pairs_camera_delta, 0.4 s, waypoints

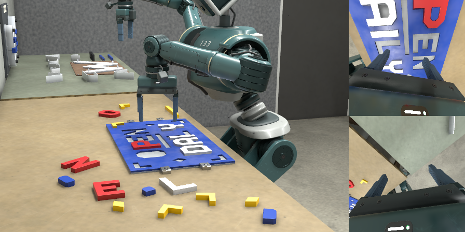R -211 -345 2134, 0 97 25, 25 -24 94, 110. L -48 3 1438, 1 97 24, -100 0 2, 88. Base. Camera 422, 0 -97 -25

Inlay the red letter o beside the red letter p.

R: position x=+0 y=+0 z=+0 | L: position x=-88 y=-33 z=+131 rotation rx=+0.4 ry=+13.1 rz=+3.8 | base forward=+0 left=+0 turn_left=+0.0
